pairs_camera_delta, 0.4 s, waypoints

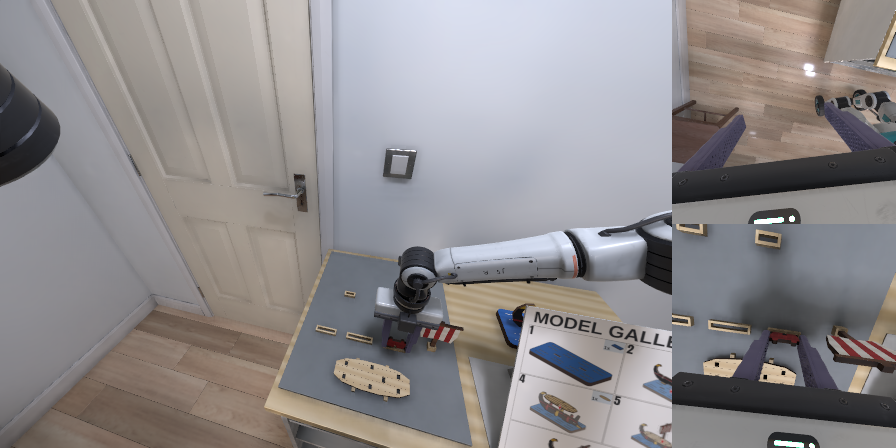R 149 292 551, 0 82 57, 97 14 -20, 45. L -527 120 221, 0 82 57, 99 -6 9, 128. Base. Camera 592, 0 -82 -57

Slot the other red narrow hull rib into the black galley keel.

R: position x=+0 y=-11 z=-8 rotation rx=+0.1 ry=+0.0 rz=+0.0 grip=-12 | base forward=+0 left=+0 turn_left=+0.0
